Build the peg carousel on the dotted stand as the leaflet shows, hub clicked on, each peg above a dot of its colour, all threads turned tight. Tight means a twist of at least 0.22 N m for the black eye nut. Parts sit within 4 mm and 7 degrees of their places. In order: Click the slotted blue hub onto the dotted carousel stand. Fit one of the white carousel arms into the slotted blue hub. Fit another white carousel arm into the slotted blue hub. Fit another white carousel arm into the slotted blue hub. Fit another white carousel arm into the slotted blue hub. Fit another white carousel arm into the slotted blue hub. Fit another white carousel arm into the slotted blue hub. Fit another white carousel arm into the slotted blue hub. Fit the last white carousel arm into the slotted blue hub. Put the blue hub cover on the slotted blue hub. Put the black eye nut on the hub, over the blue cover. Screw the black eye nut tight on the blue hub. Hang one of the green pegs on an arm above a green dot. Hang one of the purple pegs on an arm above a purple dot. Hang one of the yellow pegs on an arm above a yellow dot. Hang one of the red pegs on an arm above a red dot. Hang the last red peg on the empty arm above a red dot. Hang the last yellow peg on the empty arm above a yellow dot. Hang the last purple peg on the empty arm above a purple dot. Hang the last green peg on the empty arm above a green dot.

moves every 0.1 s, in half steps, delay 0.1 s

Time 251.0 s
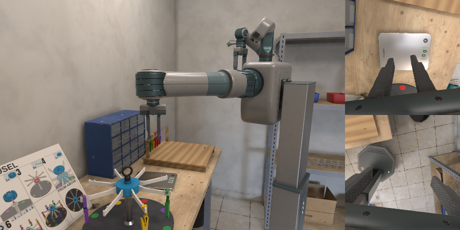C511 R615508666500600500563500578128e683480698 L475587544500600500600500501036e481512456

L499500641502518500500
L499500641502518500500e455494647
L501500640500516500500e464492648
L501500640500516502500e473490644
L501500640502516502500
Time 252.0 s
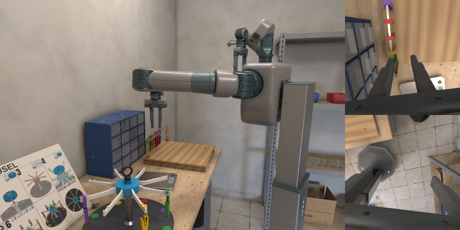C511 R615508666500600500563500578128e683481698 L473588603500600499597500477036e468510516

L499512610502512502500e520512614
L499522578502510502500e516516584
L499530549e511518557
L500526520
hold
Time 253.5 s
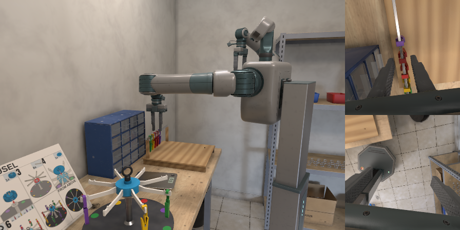C511 R615508666500600500563500578128e683480698 L473599622500600500595500470036e471517538

hold
hold
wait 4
L499498496
L499498494
hold
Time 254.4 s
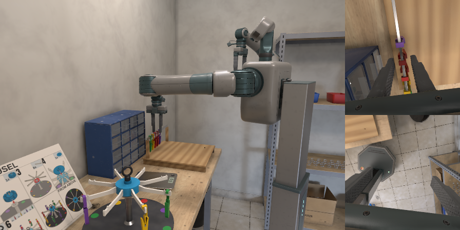C511 R615508666500600500563500578128e683480698 L473601623500600500595500470036e472518538

hold
hold
L499498496500500500464
hold
hold
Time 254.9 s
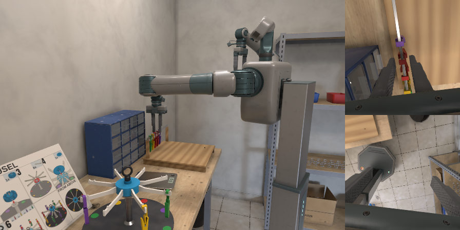C511 R615508666500600500563500578128e683480698 L473601622500600500595500470017e471518538

hold
hold
L502488498
L504480497
L511478494
L518484490
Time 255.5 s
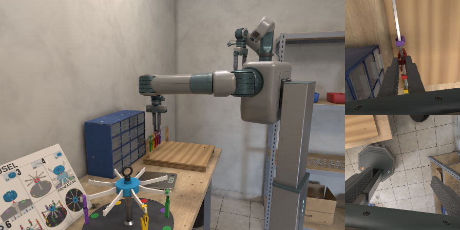C511 R615508666500600500563500578128e683480698 L473599622500600500595500470015e471518538

L518492490
hold
hold
hold
hold
Re496500499 L520490490e500490500
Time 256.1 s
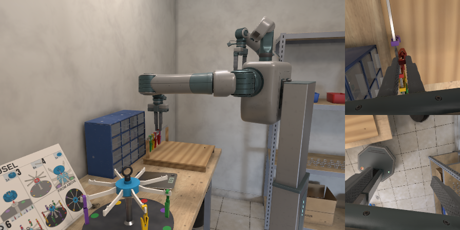C511 R615508666500600500563500578128e683480698 L476598621500600500595500470015e471517537

L536478485
L536442487
L522408490
L510388490
L505390483e500442490
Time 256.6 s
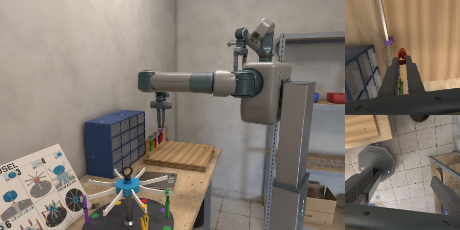C511 R615508666500600500563500578128e683480698 L480590620500600500595500470015e471512535

L509416462e496454470
L516442434e492468447
L527470389e486484405
L534484353e485490370
L541494325e489498347
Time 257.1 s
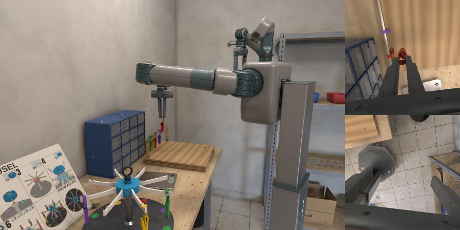C511 R616508667500600499563500578128e683480698 L483574611499600500595501470015e469503526

L541498315e498500333
L541498313498498498500
L537498313
L529498315
L515498318
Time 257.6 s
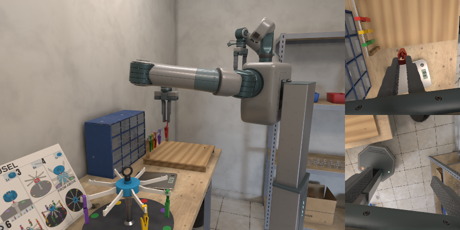C511 R615508666500600500563500578128e683480698 L491573574499600501596501471015e469503491

L491500320
L469500323498498498500
L457498321
L456498317
L468498315
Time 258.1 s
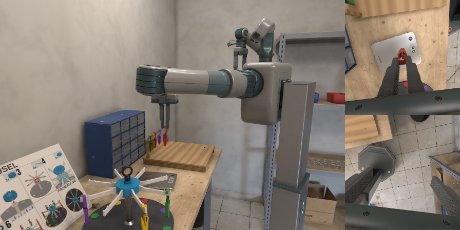C511 R615508666500600500563500578128e683480698 L488573537500600501596500471015e484509452

L482498312498498500500
L498498311
L512498310e667548376
L517498315e665550396
L514500322e662538413
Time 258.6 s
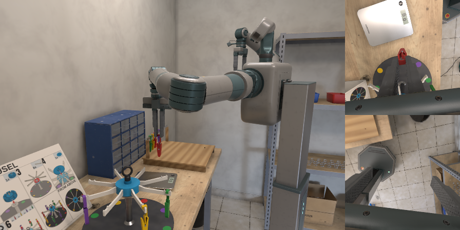C511 R615508666500600500563500578128e683480698 L484573499500600501596500472015e514517420

L494500324498498500500e648508432
L471500322e623480452
L449496320e594478468
L437496321e565482479
L431498322e542492488
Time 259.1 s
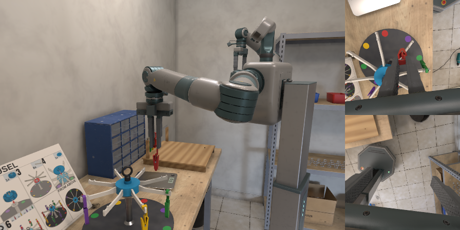C511 R615508666500600500563500578128e683480698 L482573463501600501596500473015e543520406

L427500323e519494494
L425500323496498503500e500496500
L424502327e477498507
Re498500502 L432506348
L443516375e465492509
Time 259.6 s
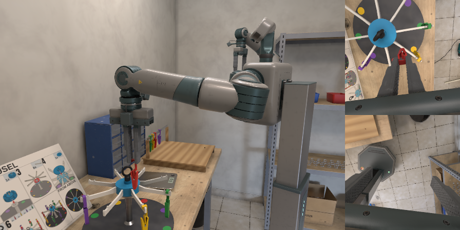C511 R615508666500600500563500578128e683480698 L466573427501600501596500474015e547519405

L459538414e471496508
L469558447e479500506
L477586476e481508506
L480604492e483518507
L482602500
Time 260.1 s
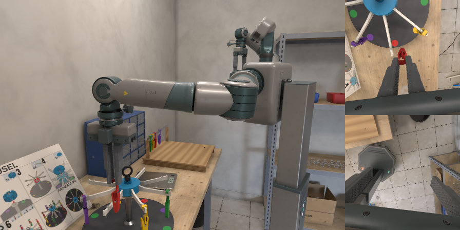C511 R615508666500600500563500578128e683480698 L457582410500600500597500474015e542519407

L486588503
L490568502
L494546503
L498524502
hold
